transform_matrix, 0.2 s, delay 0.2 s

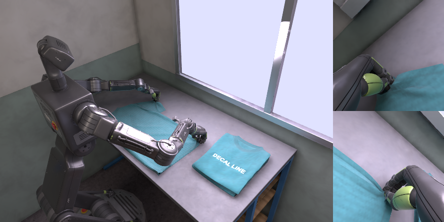R 571 -302 16, 0 1 -100, 100 0 0, 0, tips 16 51 120, 21 59 126, 4 55 124, -13 50 122, -28 52 109. L 675 182 19, 5 0 -100, -100 1 -5, 0, tips 14 -61 118, 22 -48 125, 4 -47 125, -12 -47 122, -27 -49 109. Base. Camera -240 -1030 1061, 51 62 -60, 73 -68 -7
right matrix: 0.002 1.000 0.002 0.571 1.000 -0.002 0.011 -0.302 0.011 0.002 -1.000 0.016; gripper: 0.000; thumb: 0.016 0.051 0.120; index: 0.021 0.059 0.126; middle: 0.004 0.055 0.124; ring: -0.013 0.050 0.122; little: -0.028 0.052 0.109
left matrix: -0.005 -0.999 0.050 0.675 -1.000 0.005 -0.002 0.182 0.002 -0.050 -0.999 0.019; gripper: 0.000; thumb: 0.014 -0.061 0.118; index: 0.022 -0.048 0.125; middle: 0.004 -0.047 0.125; ring: -0.012 -0.047 0.122; little: -0.027 -0.049 0.109
base: 0.000 0.000 0.000

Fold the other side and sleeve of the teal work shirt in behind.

right matrix: 0.002 1.000 0.002 0.571 1.000 -0.002 0.010 -0.302 0.010 0.002 -1.000 0.015; thumb: 0.018 0.062 0.115; index: 0.020 0.043 0.120; middle: 0.005 0.049 0.123
left matrix: 0.003 -0.999 0.044 0.674 -1.000 -0.003 0.006 0.183 -0.005 -0.044 -0.999 0.025; thumb: 0.016 -0.048 0.121; index: 0.021 -0.050 0.125; middle: 0.004 -0.052 0.124; ring: -0.012 -0.055 0.122; little: -0.028 -0.057 0.109
